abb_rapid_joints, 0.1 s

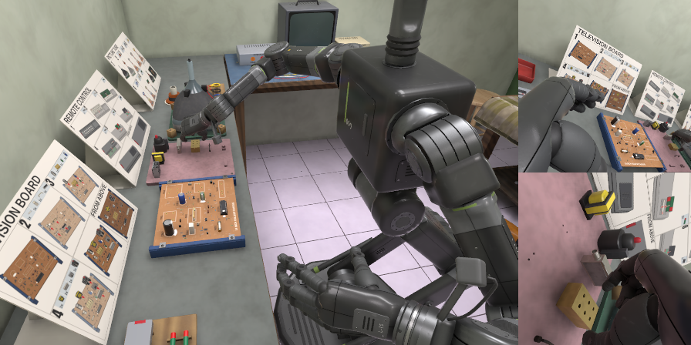R joints 68 66 -87 104 22 -70 46, 501 -444 45, 0 -58 -81, 100 0 0, 34, tips 15 13 125, 15 81 126, 6 43 74, -10 40 66, -22 39 60. L joints -22 37 61 122 122 -78 29, 276 351 281, 9 -96 -27, -99 -8 -7, 96, tips 15 12 123, 21 -106 124, 4 -106 125, -13 -107 122, -28 -104 102. Torso joints 264. Base. Camera 414 658 685, -11 -79 -60, -99 15 -1
T_ROB_R: MoveAbsJ [68.0,66.1,-87.0,104.3,22.0,-70.1,46.0], vmax, fine, tool0;
T_ROB_R: g_MoveTo 33.8;
T_ROB_R: Set_thumb [14.8,13.0,124.8];
T_ROB_R: Set_index [15.2,80.5,125.9];
T_ROB_R: Set_middle [5.9,43.1,74.1];
T_ROB_R: Set_ring [-10.1,39.9,65.9];
T_ROB_R: Set_little [-21.6,39.1,59.7];
T_ROB_L: MoveAbsJ [-22.1,36.8,60.8,122.2,121.5,-78.2,28.7], vmax, fine, tool0;
T_ROB_L: g_MoveTo 96.0;
T_ROB_L: Set_thumb [15.0,12.0,123.1];
T_ROB_L: Set_index [21.1,-105.7,124.2];
T_ROB_L: Set_middle [4.0,-106.2,125.3];
T_ROB_L: Set_ring [-12.6,-106.9,121.5];
T_ROB_L: Set_little [-28.1,-104.4,102.2];
Set_torso [264.2];
Set_base [0.0,0.0,0.0];

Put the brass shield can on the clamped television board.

T_ROB_R: MoveAbsJ [68.1,65.8,-86.9,104.3,22.0,-70.3,46.0], vmax, fine, tool0;
T_ROB_R: Set_thumb [14.8,13.1,124.8];
T_ROB_R: Set_index [15.2,80.6,125.9];
T_ROB_R: Set_middle [5.8,43.3,73.6];
T_ROB_R: Set_ring [-10.1,40.0,65.1];
T_ROB_R: Set_little [-21.3,39.1,59.8];
T_ROB_L: Set_thumb [15.0,11.9,123.1];
T_ROB_L: Set_index [21.1,-105.6,124.2];
